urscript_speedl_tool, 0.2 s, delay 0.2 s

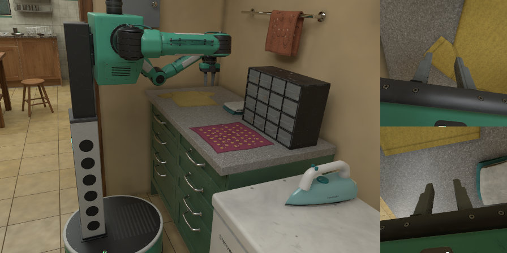R 132 417 1720, -1 100 -1, 94 1 33, 34. L 156 451 1986, 20 98 7, -92 21 -32, 39. Base. Camera 1485, 2 38 93, 100 -5 0

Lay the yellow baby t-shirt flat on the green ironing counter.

speedl(in_tool([-0.006, -0.002, -0.002, 0.00, 0.00, 0.00]), a=5) # right
rq_move(176) # right
speedl(in_tool([0.006, 0.001, -0.004, 0.00, 0.00, 0.00]), a=5) # left
rq_move(165) # left
set_base([0.007, 0.071, 0.00])
